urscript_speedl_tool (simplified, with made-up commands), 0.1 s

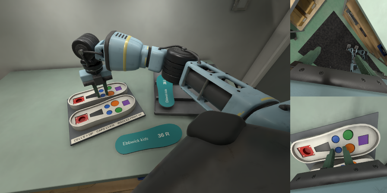R -192 373 413, 1 100 -1, 89 0 45, 26. L -514 102 -225, 0 100 0, 75 0 66, 110. Base. Head -41 44. Camera 422, 0 69 72, 100 0 0

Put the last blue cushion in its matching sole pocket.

right: speedl(in_tool([-0.016, 0.030, -0.089, 0.00, 0.00, 0.00]), a=5)
right: rq_move(102)
left: speedl(in_tool([0.000, 0.000, 0.000, 0.00, 0.00, 0.00]), a=5)
left: rq_move(0)
set_base([0.000, 0.000, 0.00])
set_head([0.00, 0.00])
